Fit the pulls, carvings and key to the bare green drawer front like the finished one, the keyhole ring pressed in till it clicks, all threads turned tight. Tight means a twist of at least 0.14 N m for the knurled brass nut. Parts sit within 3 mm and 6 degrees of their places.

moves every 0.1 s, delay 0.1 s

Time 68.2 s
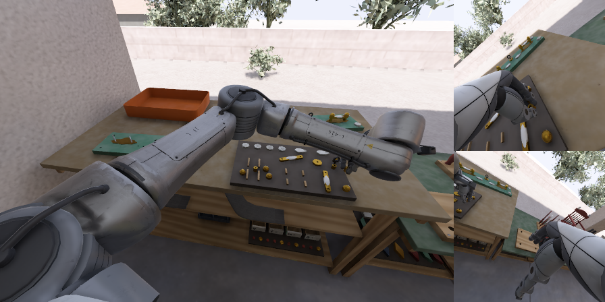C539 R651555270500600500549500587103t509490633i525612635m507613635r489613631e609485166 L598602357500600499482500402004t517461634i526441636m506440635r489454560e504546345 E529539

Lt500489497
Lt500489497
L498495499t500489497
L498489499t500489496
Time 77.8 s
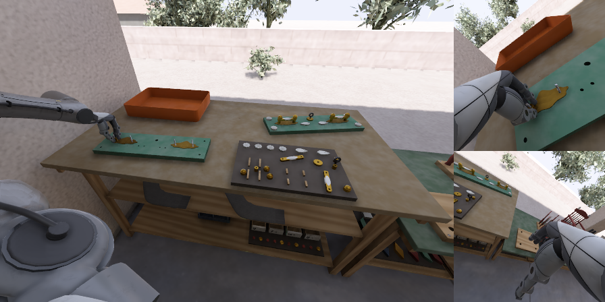C539 R652554270500600500549500587103t509490633i525612635m507613635r489613631e610485166 L377608410504600503488504401009t516463634i526439636m507438635r489454560e370520305 E529539

Li500492500m500494500r500501505
Lt500503500r500502508
Lr500502507
Li499500500r500501505
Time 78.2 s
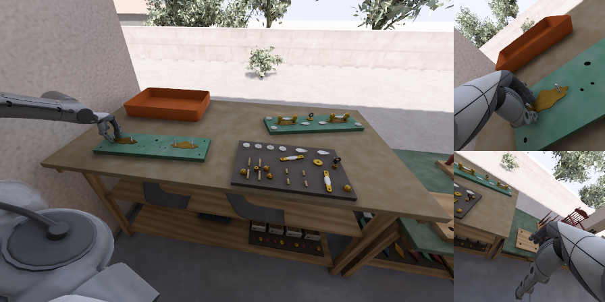C539 R652554270500600500549500587103t509490633i525612635m507613635r489613631e610485166 L377608410504600503488504401021t515468634i526431636m507431635r489456567e370520305 E529539

Lr500500503
L500494499r500500502
L501487499
L505476498500502501500
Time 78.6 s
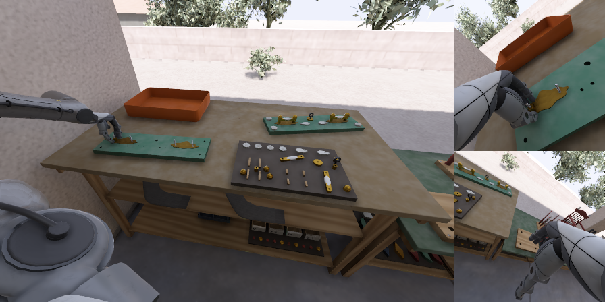C539 R652554270500600500549500587103t509490633i525612635m507613635r489613631e610485166 L377607410504600503488504401021t515468634i525432636m507431635r489456571e370519304 E529539

L512466497500505501500
L526467494500508500500
L542476491500511500500
L551486490500513500500
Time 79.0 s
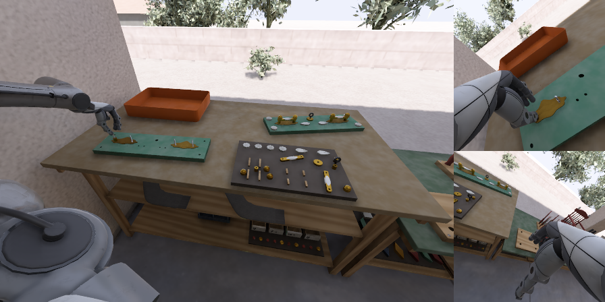C539 R652554270500600500549500587103t509490633i525612635m507613635r489613631e610485167 L385595409504600503480504402021t515468634i525432636m507431635r489456571e369516300 E529539

L554493490500513500500e499503502
L555497490499513500500
L556498490499513500500
L554500489500512500500
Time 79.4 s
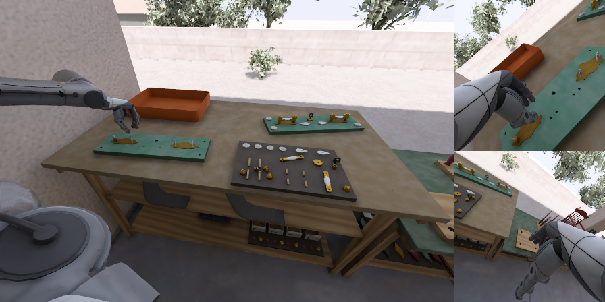C539 R652555270500600500549500587103t509490633i525612635m507613635r489613631e610485167 L408593405503600502461503408021t515468634i525432636m507431635r489456571e370518302 E529539

L554499489500512499500
L554499489500513499500
L555499489500513500500
L555500489500513500500
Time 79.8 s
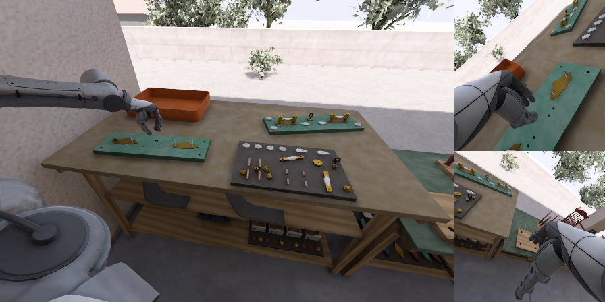C539 R652555270500600500549500587103t509490633i525612635m507613635r489613631e610485167 L432593401503600501445503417021t515468634i525432636m507431635r489456571e372519308 E529539

L555499490500512500500
L554499490500512500500
L554499489500513500500
L554499489500513499500
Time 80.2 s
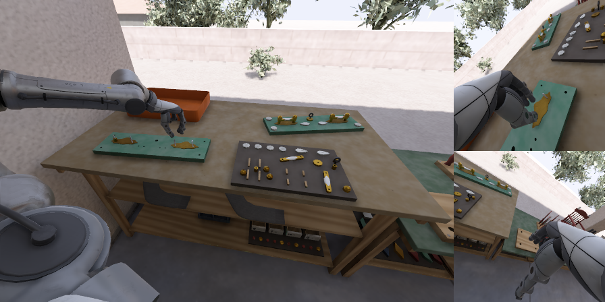C539 R652555270500600500549500587103t509490633i525612635m507613635r489613631e610485166 L455593396502600501430502428021t515468634i525432636m507431635r489456571e377523318 E529539

L554499489500512499500
L554499489500512500500e524509531
L554499489500513500500
L554498490500513500500
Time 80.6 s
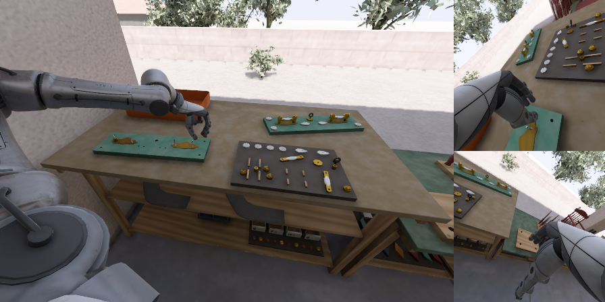C539 R652554270500600500549500587103t509490633i525612635m507613635r489613631e610485166 L479593392502600500418502443021t515468634i525432636m507431635r489456571e386527331 E529539

L554499489500513500500
L554499489500512500500
L554499490500512500500
L554499490500512499500e539507527
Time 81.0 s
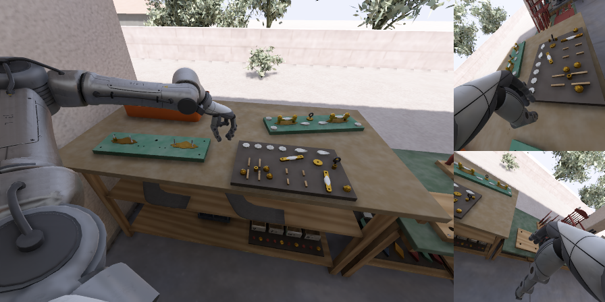C539 R652554270500600500549500587103t509490633i525612635m507613635r489613631e610485166 L502593388501600499409501459021t515468634i525432636m507431635r489456571e400532344 E529539

L554499489501512499500e542505525
L553498489501513500500
L553499489500513500500
L554499490500512500500
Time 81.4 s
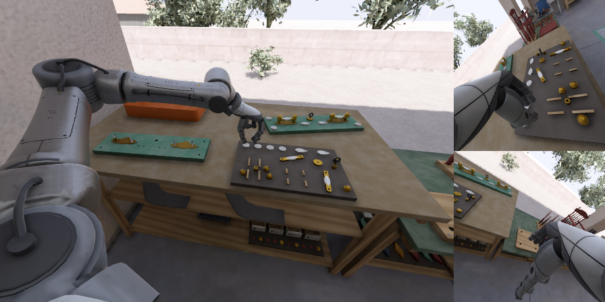C539 R652554270500600500549500587103t509490633i525612635m507613635r489613631e610485166 L525593384501600499403501477021t515468634i525432636m507431635r489456571e419534354 E529539

L554499490501512500500
L553499489501512499500e551506513
L553499489501512499500e553506510
L553499489501513499500e555507507
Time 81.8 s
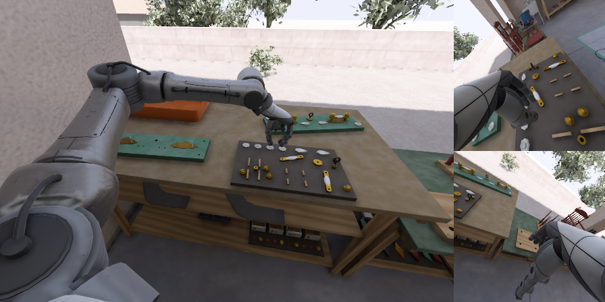C539 R652555270500600500549500587103t509490633i525612635m507613635r489613631e609485166 L549593379500600499400500495021t515468634i525432636m507431635r489456571e441537359 E529539

L553499489500513500500e557506503
L553498490500512500500
L553498490501512499500
L553499489501512499500
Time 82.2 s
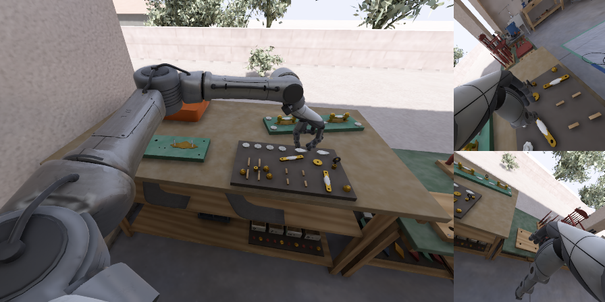C539 R652555270500600500549500587103t509490633i525612635m507613635r489613631e609485166 L572592375500600499401500514021t515468634i525432636m507431635r489456571e465540359 E529539

L553500490501512500500
L548500491501510500500
L541501492501508499500
L525505495501505499500e534505485
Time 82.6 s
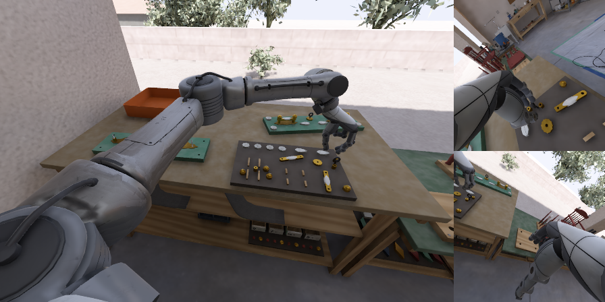C539 R652555270500600500549500587103t509490633i525612635m507613635r489613631e609484166 L594593371499600499405500530021t515468634i525432636m507431635r489456571e490544353 E529539

L508509497e516504494
L499507500
L498504500
hold
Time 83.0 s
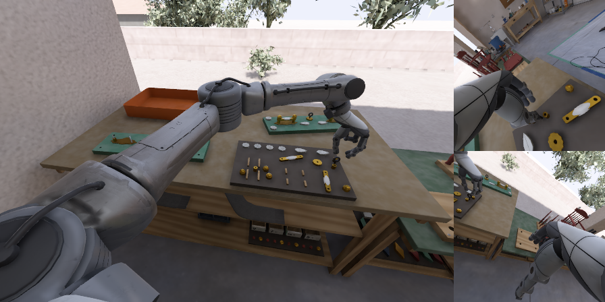C539 R651554270500600500549500587103t509490633i525612635m507613635r489613631e609484166 L599596370500600500406500533021t515468634i525432636m507431635r489456571e494545351 E529539

hold
hold
hold
hold
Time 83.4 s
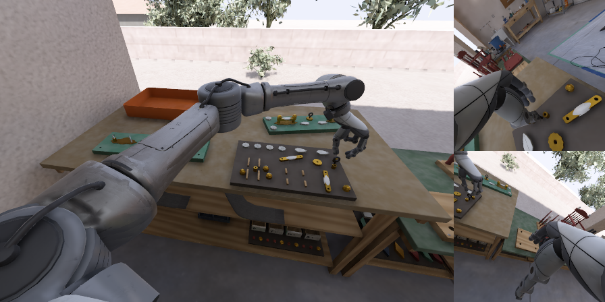C539 R651554270500600500549500587103t509490633i525612635m507613635r489613631e609485166 L599596370500600500406500533021t515468634i525432636m507431635r489456571e494545351 E529539

hold
L498499500
L496499500
hold
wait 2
